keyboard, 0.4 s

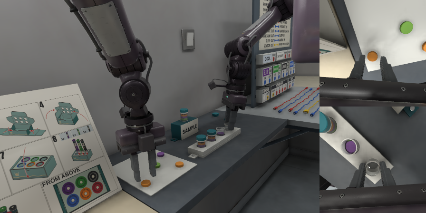R 239 285 800, -18 98 -1, -6 0 100, 29. L -62 288 503, 0 100 0, 90 0 43, 31. Base. Camera 324, -2 23 97, 100 9 0

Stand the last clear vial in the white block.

R> x4 L> d1 f14
